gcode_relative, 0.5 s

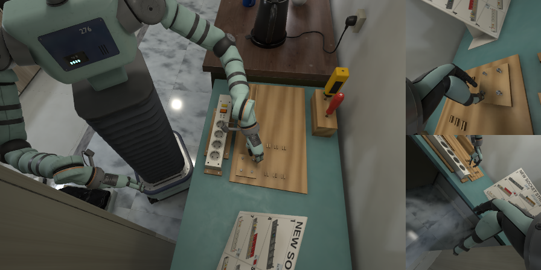R 439 -50 109, 0 0 -100, 47 88 0, 81, tips 13 -10 103, 18 89 104, 3 90 105. L 495 404 46, 5 1 -100, -99 -10 -6, 10, tips 13 -23 104, 13 -55 105, 5 -37 63. Base. Camera 769 163 819, -50 12 -86, 38 92 -9

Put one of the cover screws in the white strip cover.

T2 G91 G1 X0.1 Y0.0 Z-12.3 A-0.1 B0.1 C0.5 S9.0
T2 M100 (thumb) 0.2 -2.3 -0.1
